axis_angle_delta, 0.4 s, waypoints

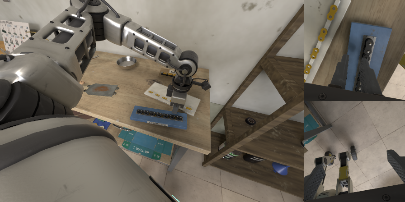R 373 -280 235, 0 0 -100, 0 -100 0, 110. L 393 151 62, 0 0 -100, -92 -38 0, 21. Base. Head 39 48. Camera 102 49 430, 53 42 -74, 62 -78 0

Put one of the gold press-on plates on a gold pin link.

right position: 0.0 0.0 0.0
left position: 4.1 14.3 -0.7; rotation: 0.03 -0.01 -1.00 9.6
base: 0.0 0.0 0.0
